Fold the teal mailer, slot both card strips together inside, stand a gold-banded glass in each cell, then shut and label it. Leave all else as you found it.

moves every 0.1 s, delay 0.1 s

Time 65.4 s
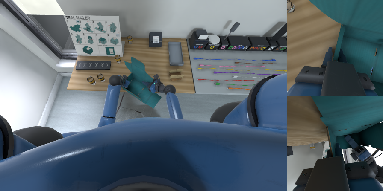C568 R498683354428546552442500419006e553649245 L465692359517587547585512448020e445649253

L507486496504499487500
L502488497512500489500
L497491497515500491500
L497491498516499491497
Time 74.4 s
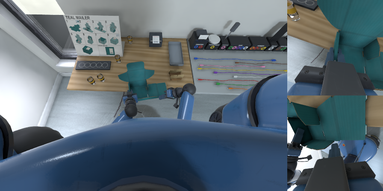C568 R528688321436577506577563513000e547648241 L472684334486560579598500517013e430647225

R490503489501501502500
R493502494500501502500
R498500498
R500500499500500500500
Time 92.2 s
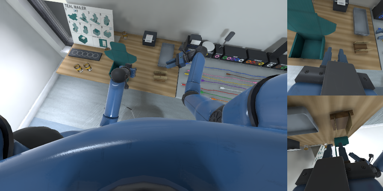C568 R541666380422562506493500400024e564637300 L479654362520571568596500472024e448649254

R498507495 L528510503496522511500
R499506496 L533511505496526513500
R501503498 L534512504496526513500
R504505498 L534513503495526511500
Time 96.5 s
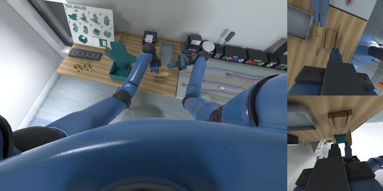C568 R542664377416553510493509401001e565639296 L523669365533594500496501400001e469629294

R502475490512497513500 L482493488501485490500
R503474490512498513500 L482493489501485490500
R504474490511498513500 L483493489501486489500
R504474491511497513500 L483493489500486489500
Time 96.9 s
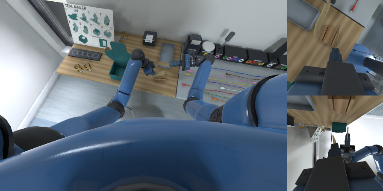C568 R544653373407533515493525403001e567641291 L516666360547588510519501402001e460638283

R504475491511497513500 L483493490500486490500
R504475490511497513500 L483493490501486490500
R504476490514497512500 L483493490501486489500
R502485493528497504500 L484493490500486489500
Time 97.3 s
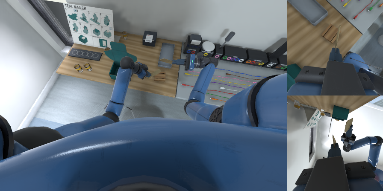C568 R546641368402511514491539409001e567642289 L508663355557579523540498408001e453645270

R500495498543498496500 L485493490498486489500
R500499500550498493500 L485494490496487489500
R500500500551498493500 L486495491495487489500
R500500501551498493500 L487495491495487489500
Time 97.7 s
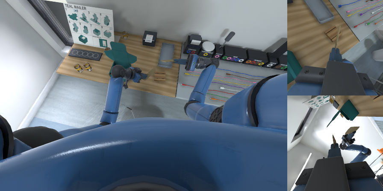C568 R546637367401504514495583445001e568642288 L501660351564569534557487419001e448648258

R500500500551498492500 L488495491494488489500
R500500500551498492500 L489495492494488489500
R500500500551498492500 L490496493495488489500
R500500500551498492500 L490496493495488488500
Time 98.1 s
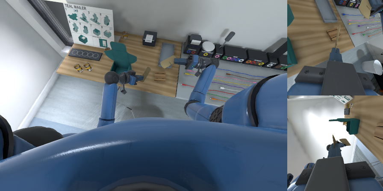C568 R546638367401503514506598520001e568642288 L495657347567561541568470433001e445649248

R500500500551498492500 L490496494494487488500
R500499500551498493500 L491497494494487489500
R500499499551498493500 L493497495495488489500
R500500499551499492500 L494498496496491492500
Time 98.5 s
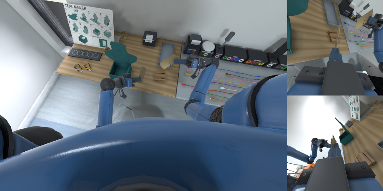C568 R546637367401504513513553584001e568642288 L491656344569553550573452451001e444650239

R500500500551499492500 L496499497497494495500
R500500500551498493500 L498499499499497497500
R497499499547498493500
R483497489529499495500
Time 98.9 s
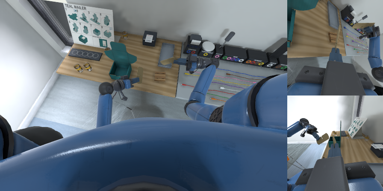C568 R546637367401503514513477597001e568642288 L489655343568549555572443461001e443649234

R468495478510500498500
R461493473502500500500
R460493473
R461494474
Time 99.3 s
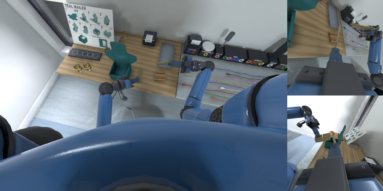C568 R535636359401504514510452587001e561646278 L489655343568549555572443461001e443649234

R462494475
R462493475
R463493474
R464494475
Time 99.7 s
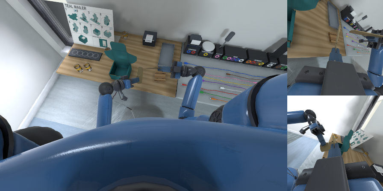C568 R517633347401504514510452587001e553649264 L489655343568549555572443460001e443649234

R466496478
R472499486
R479502493
R481507499
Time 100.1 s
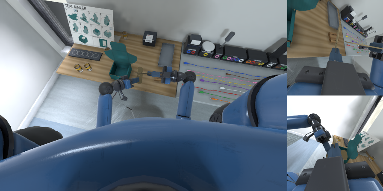C568 R502631338401504514510452587001e551650253 L489655343568549555572443460001e444649234

R479511505
R474517511
R472521515
R482515511
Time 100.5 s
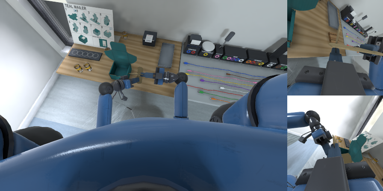C568 R492636340401504514510452587001e551650253 L489655343568549555572443460001e443649234

hold
R500500500
hold
hold
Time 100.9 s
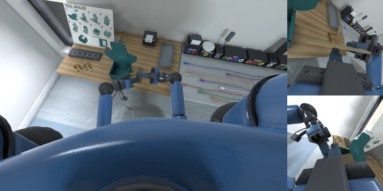C568 R487640342401504514510452587001e551650255 L489655342568549555572443460001e443649234

hold
R504504502501499500500
R508508503
R509508503
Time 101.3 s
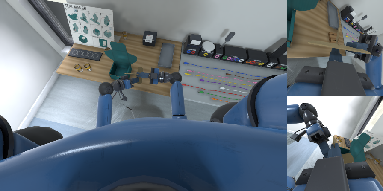C568 R488641342401504513510452587001e551650256 L489655343568549555572443460001e444649234

R509508503
R510509504
R512511505
R513513506
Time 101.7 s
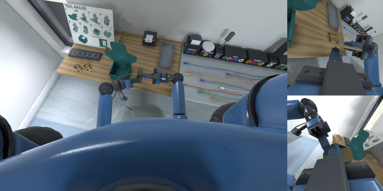C568 R492644344401503513510451587001e551650257 L489655343568549555572443460001e443649234

R512512505
R507507503500500499500
hold
hold
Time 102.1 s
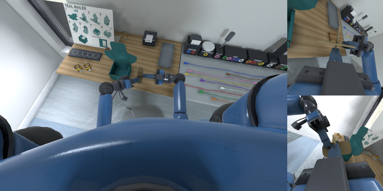C568 R497649346401503513510451587001e551650259 L489655343568549554572443460001e443649234

hold
R506505502
R511510504
R508508503
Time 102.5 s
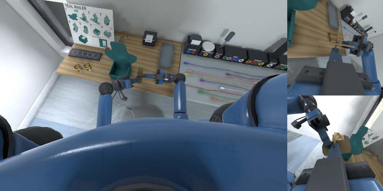C568 R498650347401504513509451587001e551650259 L489655343568549554572443460001e444649234

R503503501500500500518
hold
R501500500
hold
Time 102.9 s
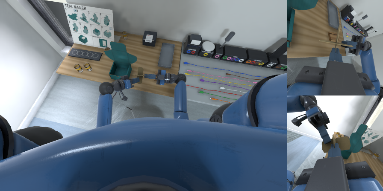C568 R499652347401503512509451587001e551649260 L489656343568549554572443460001e443649234

hold
hold
R502498499
R512492494
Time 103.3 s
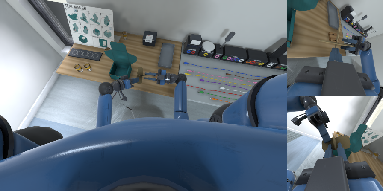C568 R500652347401504513509451587019e551649260 L489655343568549555572443460001e443649234

R522486489
R529485488
R531488490499501498515 L499500501500500501500
R529496495492506492500 L491502506499500507500
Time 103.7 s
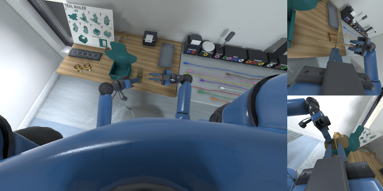C568 R509647344401504513509451587019e551650258 L489655343568549555572443460001e444649234

R526504499485511486500 L482504512498499512500
R527508500482513483500 L477504516497498514500
R529510499482514482500 L475504516497498515500
R531511499482516484500 L474503516497499516500
